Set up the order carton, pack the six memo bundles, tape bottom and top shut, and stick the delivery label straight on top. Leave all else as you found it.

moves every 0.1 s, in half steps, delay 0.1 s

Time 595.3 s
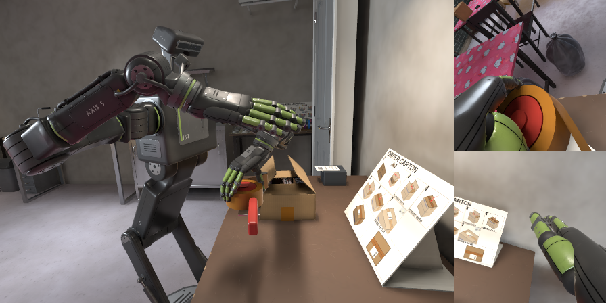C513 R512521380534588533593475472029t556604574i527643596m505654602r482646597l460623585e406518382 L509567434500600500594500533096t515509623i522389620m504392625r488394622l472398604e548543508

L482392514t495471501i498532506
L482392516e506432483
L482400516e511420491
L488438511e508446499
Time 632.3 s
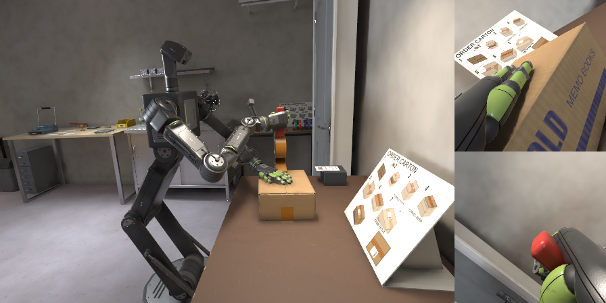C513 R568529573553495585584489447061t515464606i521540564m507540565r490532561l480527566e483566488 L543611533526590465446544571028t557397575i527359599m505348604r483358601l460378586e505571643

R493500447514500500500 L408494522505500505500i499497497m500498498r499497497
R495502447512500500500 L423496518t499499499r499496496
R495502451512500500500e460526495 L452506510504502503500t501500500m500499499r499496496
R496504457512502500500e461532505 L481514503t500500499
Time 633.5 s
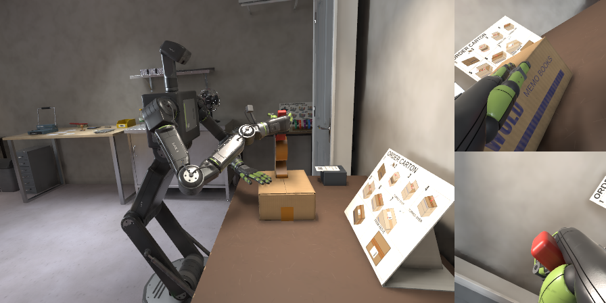C513 R564526540552473581584500446061t515464606i521540564m507539565r490532561l480527566e463574477 L522613538526590466446543573032t555396574i526353593m504343598r482352593l460375583e495577649

R491516406514500500500i498505499m496503498 Lt501500500i501506507m500506507
R493518406514502500500m496504497l500500497 Ll501502502
R493522406514502500500m498504496r498503493l501500497 Li501507508m500507509r500505506l501503503
R493524406512500500500i500503496m500503495 Li501507508m500508509r500506507
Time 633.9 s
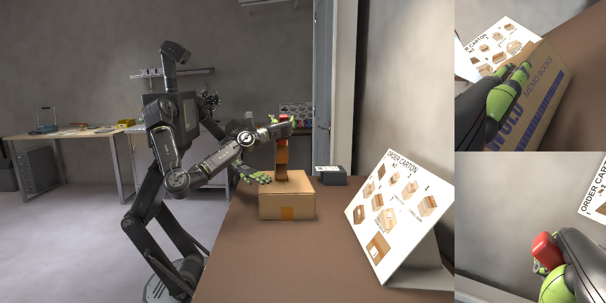C513 R562526521552462577584506446062t516464606i519542566m503540566r490532562l479527564e453575472 L522613538526590466446543572032t556396574i526354593m504343598r482352594l460376583e495578649

R493524406512500498500 Li501507508r500507507
R493524406512502498500 Li501507508m500507507r500507507l500503503
R491524406510502499500 Li501508509m500508509r500506507
R491522408508502499500 Lm501509509r500506507l501503503
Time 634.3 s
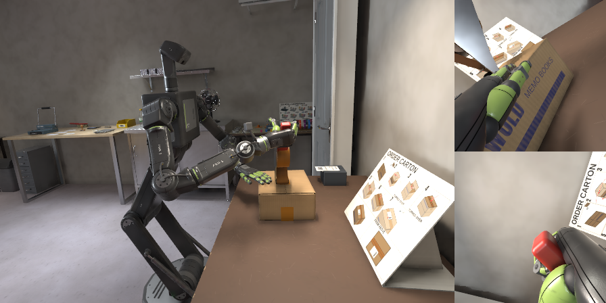C513 R560529501551451571584513448062t515464606i519542565m504540566r490532562l480527562e445573467 L522613537526590465446544572031t556396574i526355595m504345600r482354596l460377584e495578649

R491522408508500499500e474474470 L497522504509498507500r500505506l501503503
R491522408508500499500e477466464 Li501508508m501509509r500506507
R491520408508502497500e481464465
R492520410508502497500e486468472 Lm500509509
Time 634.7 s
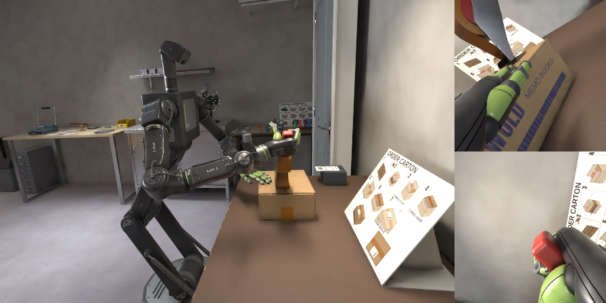C513 R558531481551442564585518450062t515464606i519542565m504540566r490532562l480527562e439568461 L522613537527590465446544572030t556396574i527356596m504346601r482355597l460379586e494578649

R493520422506500499500e491470477
R493520436504500499500e495470477 Li502507508m501509509
R495522449504502499500e498478484 Lm501509510r501505505l501501502
R496524455502502498500e501486490
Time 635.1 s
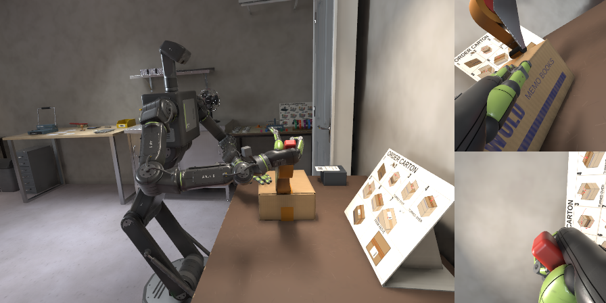C513 R557533466550436558585522452062t515464606i519542565m504540566r490532562l480527562e437562456 L522613537527590465446544572029t556396574i526357597m504347602r482355598l460379586e494578649

R496524459502500498500e503490494 Ll501501503
R495528461504500501500e503494496 Lm500509509l500501501
R495522463508500497500e506502501 Li501507507l500500501
R496534469512500498500e509510507 Lr500505505l500500499e517490492
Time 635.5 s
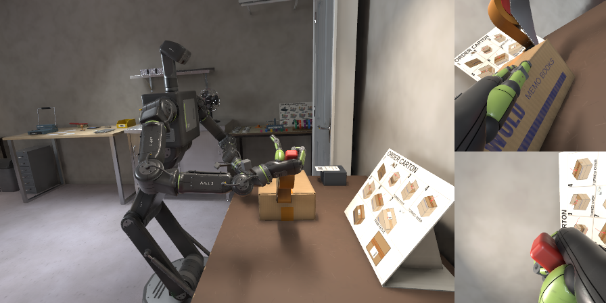C513 R555539454550432554585524453063t515464606i519542566m503540565r489532561l479527562e437560455 L522613537527590465446545572029t556396574i527356597m505347602r483355598l461378587e494578649

R498542473514500498500e511514512 Ll500499499
R498542473516502498500e512516514
R498544473518502500500 Lr500504504
R495544475516500500500 Li501507506l500499499
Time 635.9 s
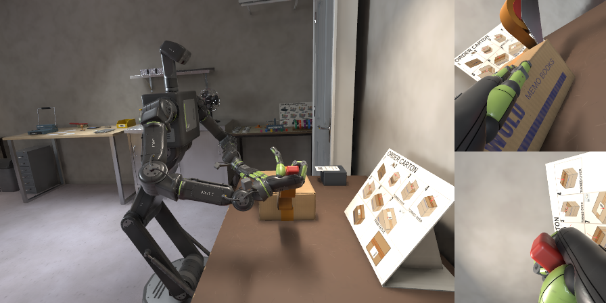C513 R555548447548427547585527455063t515464606i519542566m503540565r489532561l479527561e440563457 L522613537527589465446545571029t556396574i527357597m504347602r482356598l460378586e495578649

R495544475516500498500
R497540477518500499500
R500520488 Li501506507l499498497
R500504498 Li501506506
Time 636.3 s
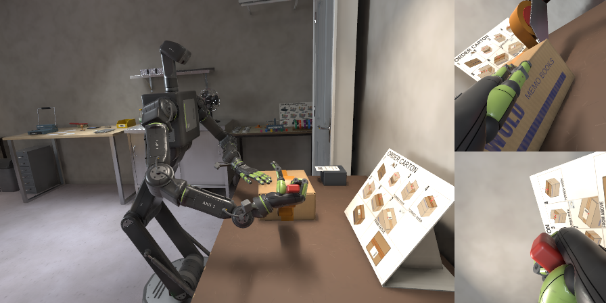C513 R554558441548421539585531458063t515464606i519542566m503540565r489532561l479527561e444566460 L522613537527590465446544572029t556396574i527357596m504346602r482355597l460377585e495577649

Li501506507r501505506l499499498
Li501507508
R500496502504500501500 Li501508508l500499498
Li501508508l500500499
R501494510
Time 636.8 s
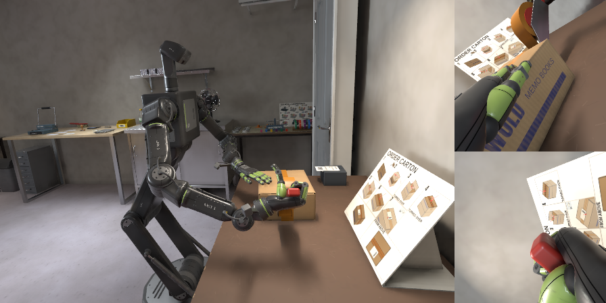C513 R554559440548421538585531459063t516464606i519542566m503540565r489532561l479527561e444566460 L522613537527590465446544572030t556396574i527356596m504346602r482355597l460377586e495577649

R503492523 L497526506
R506492533504500501500 Lr500505505l500499498
R505494537 L495528507
R505494535 L495530507i501508508
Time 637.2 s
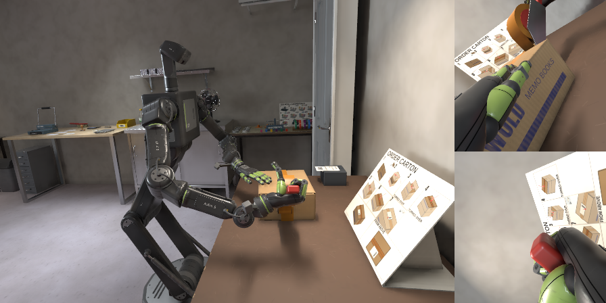C513 R555558445548420537585532459063t516464606i519542566m503540565r489532561l479527561e443567461 L522613537527589465446545571029t556396574i527357597m504346602r482355597l460378586e495577649

R505494535 L497530508l500499497
R504492531i503500495m504500498l501500498 L497530508l500499497
R503494521i503500492m504501496l501501497 Li501508509m501510510l500499497
Ri504500491m504501495r498502493l500501497 Ll500498496
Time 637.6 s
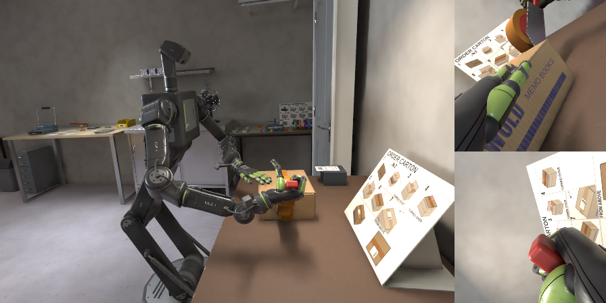C513 R555558450548423541585530457062t516464606i520541567m505540566r489532561l479527561e442568461 L522613537528589464446545571030t556396574i527356596m504346602r482355597l460377586e494578649

Ri504500491m504503493l500501497 Lr501505506l500498495
Rm503502493 Ll500497494
R503486508i502501492m501502493 Li502508509l500497494
R503470508 Li502508509l499497494
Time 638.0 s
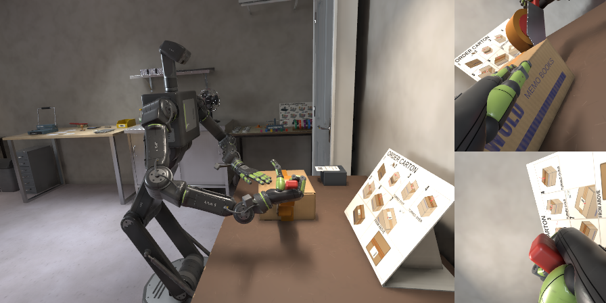C513 R555558450548424543585530457061t515464606i522540565m508539565r489532561l478528559e442568461 L522613537528589464446545571030t556396574i527356596m504346601r482354597l460376584e494578650

R503460506 Li502509509r501505506l499499498
R503458506 L497528506i501511511m501511511l499500500
R503458508 Lr500505505
R503456508 Li501510509r500505506l500499499
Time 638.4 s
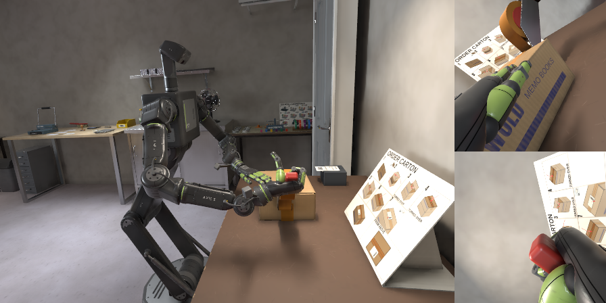C513 R555552450548423543585530457060t516464606i522539565m507539565r489532561l478528559e440566459 L522613537528589464446545571030t556396574i527356596m505346601r483354597l460376584e494578650

R503458506 Lm501512512
R503456506e497496495 Li501509509r500505505
R503466506e499496496 Li501510510r500506506
Re499506504
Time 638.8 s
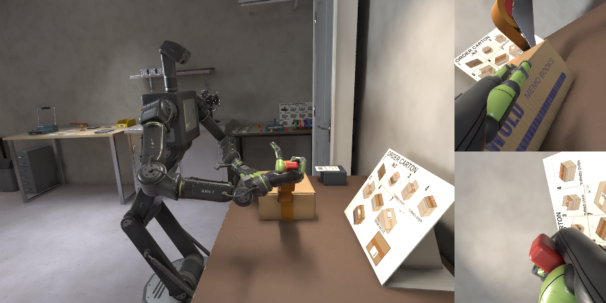C513 R555543450548423543586529457060t516464606i522539565m507539565r489532561l478528559e438563456 L522613537528589464446546571030t556396574i527356596m505346601r482354597l460375583e494578650

Lm500512512r500507506
Li501510510r500506506
Lr500505504
R503488506 Lr500504503
R503478506 Li501509509r500503502
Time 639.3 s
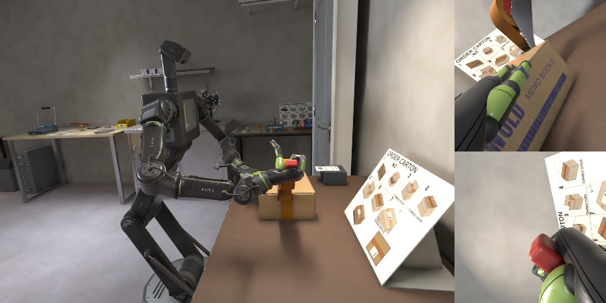C513 R555542450548423543585530457060t516464606i522539565m507539565r489532561l478528559e438561455 L523613537528589464447546571029t556396574i527357597m504347603r482356599l460375583e494578650

R503470506 Lm501511510r500502501
R503466506 Lr500501500
R503464505512502500500 Li501509509r500500499
R502458500504502501500 Li501509509m500511511r500500498
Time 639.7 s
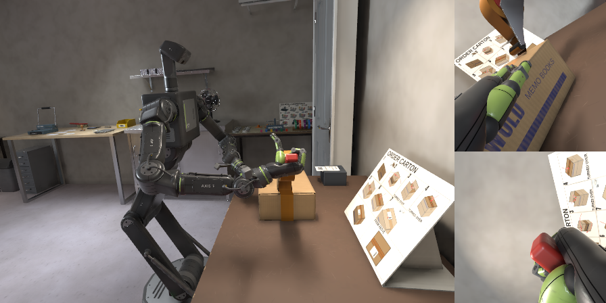C513 R555536451547421540586531459060t516464606i522539564m507539564r489532561l478528559e438561455 L523613537528589464447546571029t556396574i527357597m505347602r483355598l460375583e494578649

R500454500500502500500 Lm500511511r500499497
R500454500498500502500 Lr499499497
R502464500498500502500 Lr499499496
Lr499498495
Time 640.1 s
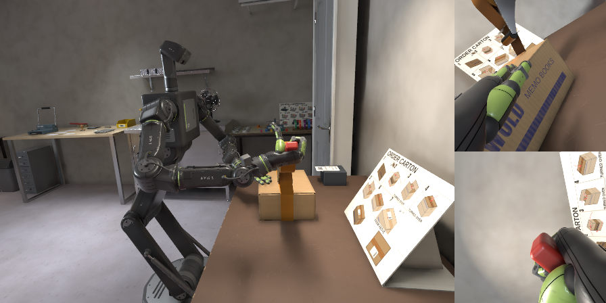C513 R555529451548423541585530457060t516464606i522539564m507539564r489532561l478528559e437558453 L522613537528589464446545571030t556396574i527356596m504346601r482354596l460375583e494578649

R500494502500500500500 Li500510511r499497494
R500496502 Lm500513513r500500499
Li500511512r501502504
R503482521494500501500 Li501512512r501504507
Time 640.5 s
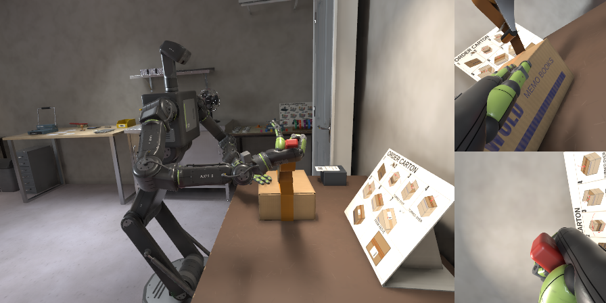C513 R555527451548423543585529457060t516464606i522539564m507539564r489532561l478528559e437557453 L522613537527589464446545571031t556396574i527355595m504345600r482352592l460375583e494578649

R506462547483500504500 Lm501514514r501502504
R507448564477500505500 Lr500501502
R508444570473500504500 Lm501514514r500502503
R508444570473500502500
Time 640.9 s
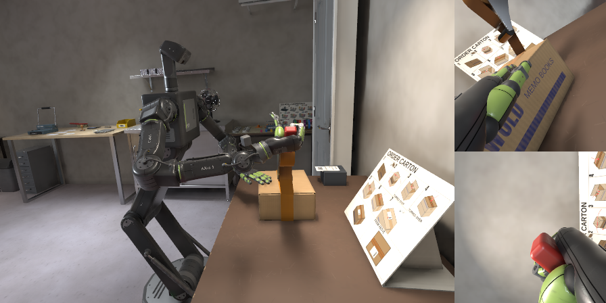C513 R556521460549430551585525453060t516464606i522539564m507539564r489532561l478528559e438556452 L522613537527589464446545571030t556396574i527355596m504346601r482353595l460375583e494578649

R507446568473498502500 Lm501515515r500501501
R508446570473498504500 Li501512512r500502502
R509446568473500504500 Lr500502502
R505460551481500503500
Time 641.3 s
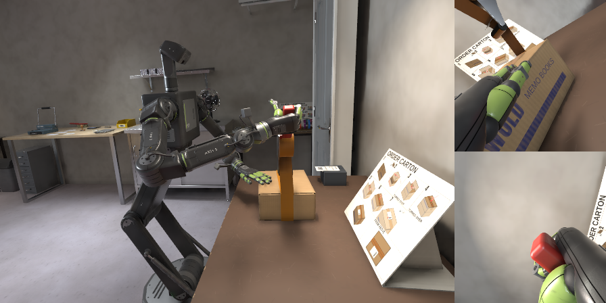C513 R558509477550445567585515449060t516464606i522539564m507539564r489532561l478528559e441553451 L522613537528589464446546571030t556396574i527356596m504346602r482354597l460375583e494578649

R501482522 Li501512511r500503503
R499494506 Lm500514513r500502501
R500496500500500502500 Lr500503502
Lr500501500
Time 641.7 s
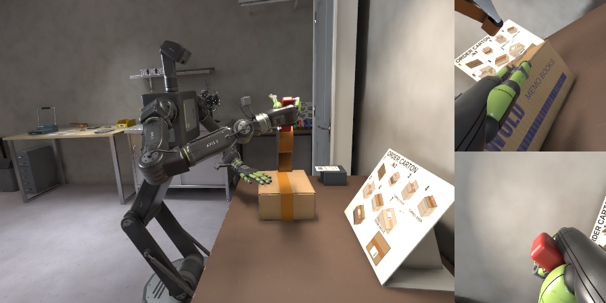C513 R559505482551450570584513448060t516464606i522539564m507539564r489532561l478528559e443551450 L523613537528589464447546571029t556396574i527357597m504347603r482355598l460375583e494578649

R500498502500500500500 Lr500501499
R504486529494500501500 L495520507r500501499
R509466568486500502500 L495504507m501513512r500500498
R511452596479500503500e549496509 L496486512m501512511r500499496
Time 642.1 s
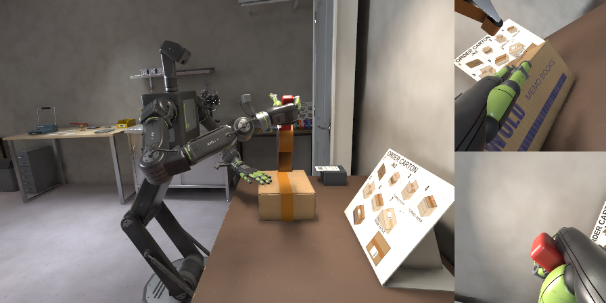C513 R559505484551452572584511447060t516464606i522539564m507539564r489532560l478528559e444551450 L522612537528589464446545571028t556396574i527358598m504348603r482356599l460375583e494578649

R510450604477500503500e557488510 L499474520i500509508r499497494
R506448602477500503500e563484513 L502464541i499507506m500509508r499497495
R504450604475500503500 L505454563i498505504m499505504r500499500
R505454598475500503500 L510446576i499494495m499495496r501502504
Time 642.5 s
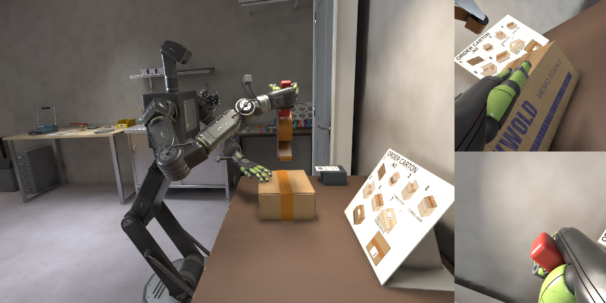C513 R562494508552467579584503446060t516464606i522539564m507539564r489532561l478528559e457550453 L523606543524592468445540573017t556396574i527368607m505359614r482353594l460375583e498573653

R504460587476498501500 L511446580i500491492m499491492r501502503e508444574
R503470577474498496500 L511450578i500491492m499490491e504440575
R501478565473498494500 L512450574500500502500i500494493m500493492e498438572
R499486554471496492500 L513450568499498504500i500496496
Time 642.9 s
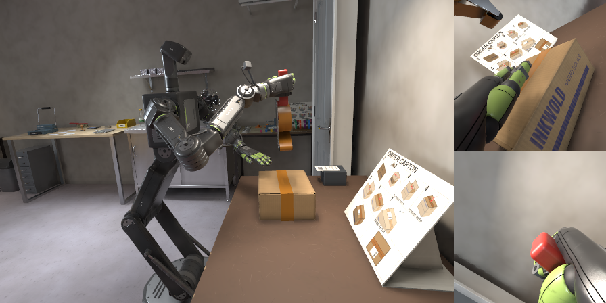C513 R563488526551482584585491447060t516464606i522539564m507539564r489532561l478528559e470544457 L526595560523592469444539573026t556396574i527360600m504350606r483355598l460375583e499562669

R496492544471494490500 L512450562497498508500m500498497
R493500533469494488500 L513452554497496510500
R491506523468494485500 L516452547496496514500
R490512515468492483500 L519454539494494517500
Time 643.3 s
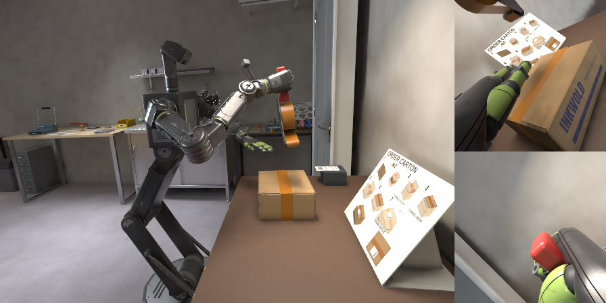C513 R563488535547495588585475453060t516464606i522539564m507539564r489532561l478528559e475539458 L528586572520592467441538571029t556396574i527356597m504347602r483355597l460375583e497549682

R488516512468492481500 L520454533493492519500
R488516512466492481500 L521458525493492523500
R488516512466492481500 L522458517490492525500
R488514514466492481500 L522458513490490527500
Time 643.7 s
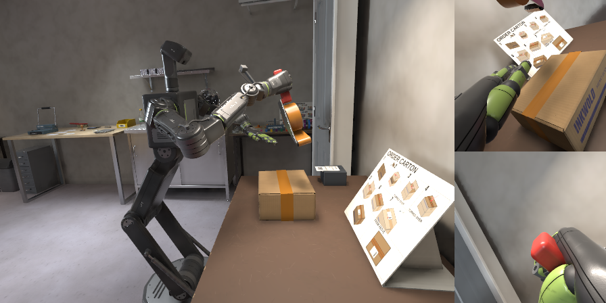C513 R561492538542511590582454467060t516464606i522539564m507539564r489532561l478528559e473533455 L532576579508593464432532566029t556396574i527356597m504347602r483355597l460375583e495538689

R488516514466492483500 L523458511490490529500
R488516514464492481500 L521458509488490529500e508468503
R488516514466492481500i497505500m496503500 L521460509488490529500
R488514514466492481500i498507502m496505501 L523460509490490529500
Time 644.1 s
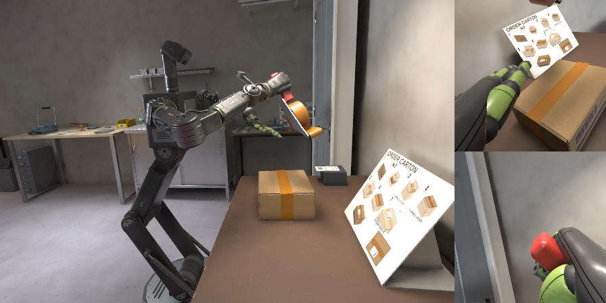C513 R559498541540528587575435487060t516464606i522539564m507539564r489531561l478528559e471525452 L538566582489589455421520558029t556396574i527356597m504347602r483355597l460375583e497531690

R488516514464492481500i498507502m496506500 L523460509490490529500
R488516516464492481500i499506500 L521458509490490529500
R486516516466492481500i499504497m500503496 L521460511490490529500
R488510511474494486500i500501493m502501494 L513470508491494521500
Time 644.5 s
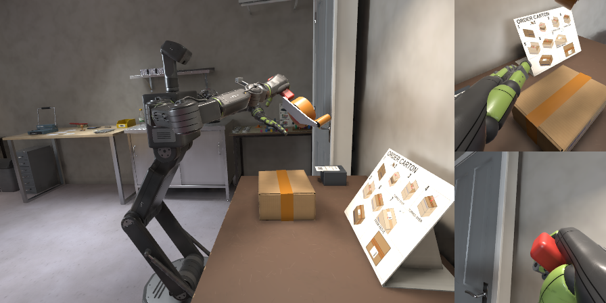C513 R557502544540543581565425508065t516464606i519545568m503542567r488532561l478528559e470515451 L543557584474581447414505550029t556396574i527356597m504347602r483355597l460375583e498528690

R493504505485496494500 L504486503
hold
R496496501496500497500i503497495m502498497
R496496501494500497500i503496494m502498496
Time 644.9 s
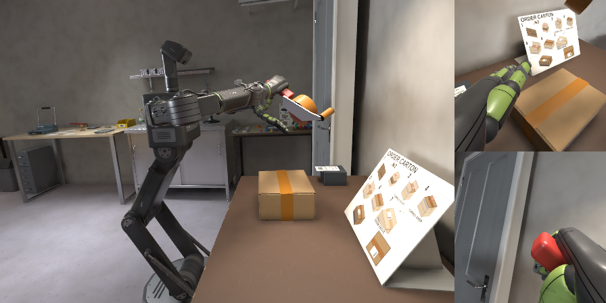C513 R556504545540548579562423516064t515464606i519543566m505541565r489532561l478528559e469509451 L544555584469577444413501549029t556396574i527356597m504347602r483355597l460375583e499527689

Ri503497493m503498495
Ri503499492m502500494
R496496501496500497500i501501493m501501494
Ri499502494m499503494
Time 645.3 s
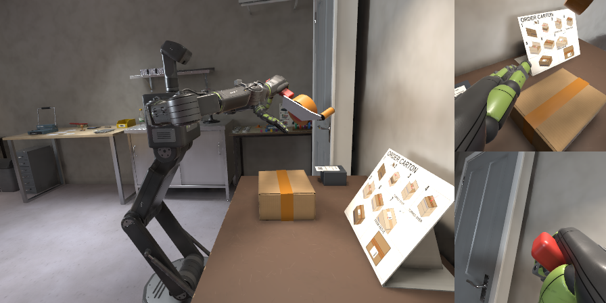C513 R556504545540548578561423516061t516464606i522540564m507539565r489531561l478527559e469509451 L544555584470577444413501549029t556396574i527356597m504347602r483355597l460375583e499527689

hold
L496498499
Ri499503500m499502500
Ri499505500m498504500
R498498500494500497500i499506501m498505500
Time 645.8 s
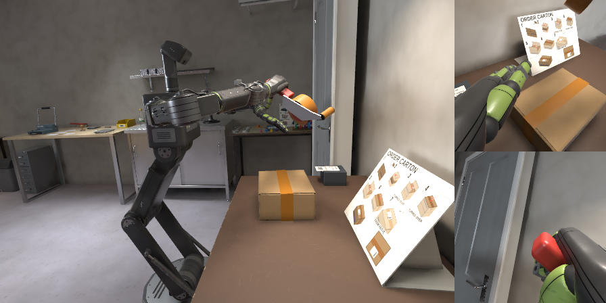C513 R556504545540548578561423516061t516464606i521540564m506539564r489531560l478527559e469509451 L544555584470577444413501549029t556396574i527356597m504347602r483355597l460375583e499527689

Ri499505499m499505498
R495498503492500497500i499504497m500503496 L500494502500498502500
R491506509481496489500i500501494m501502493 L509480505496494514500
R488512514470492482500 L517466508490490525500
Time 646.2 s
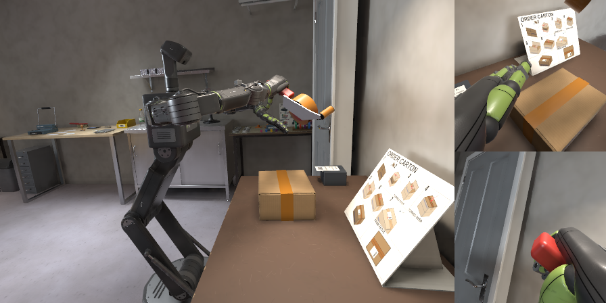C513 R557504545540549578561422517064t516464606i520544567m504542566r489531561l478528560e469508451 L544555584469577444413501549029t556396574i527356597m504347602r483355597l460375583e499527689

R488516516466492481500 L519460509488490529500
R487518518464492481500i502498496m501499498 L521460509488490529500
R486518516463492479500i503498495m501499497 L521460509490490529500
R486516514465492479500i504499493m501499496 L519460509490492529500
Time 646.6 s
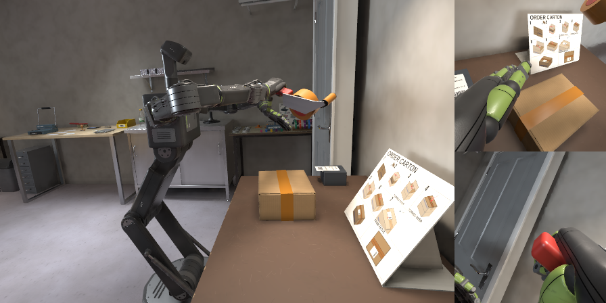C513 R555508548543559568549421537063t516464606i520542565m505540565r489531561l478528559e470501452 L549546586459565436410486542029t556396574i527356597m504347602r483355597l460375583e500526688

R486516514464492481500i503501493m501500495r498503493 L519458509490492527500
R486516516464492481500i501502493m500502494 L519462509490490527500
R486516516465492479500i498502494m499503494 L519462511488490529500
R488518516465492479500 L519460511488490529500
